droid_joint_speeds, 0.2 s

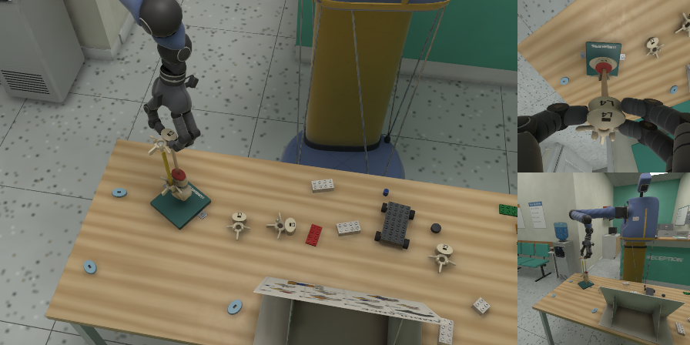R joints 85 85 -98 131 -77 -26 84, 530 -546 303, 25 -16 -95, 63 77 4, 38, tips 0 -30 158, 15 30 160, -15 30 160. Torso joints 855. Base. Camera 1376 -249 1415, -56 -5 -83, -6 100 -1

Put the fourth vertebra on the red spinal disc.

[-0.05, 0.03, -0.02, -0.01, 0.12, -0.04, -0.07, 0.85, 0.000, 0.000, 0.000, 0.000, 0.000, 0.000, 0.000, 0.000, 0.000, 0.000, 0.000, 0.000, 0.00]
